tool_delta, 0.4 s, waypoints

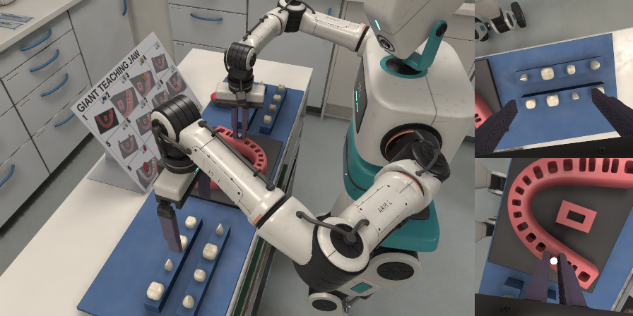R 9 725 832, 0 100 1, -99 -1 13, 14. L -93 617 447, 0 100 0, -35 0 -94, 128. Base. Camera 799, 0 70 71, 100 0 0

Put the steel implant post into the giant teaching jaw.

R500500500500500500515 L500500500 B500500500
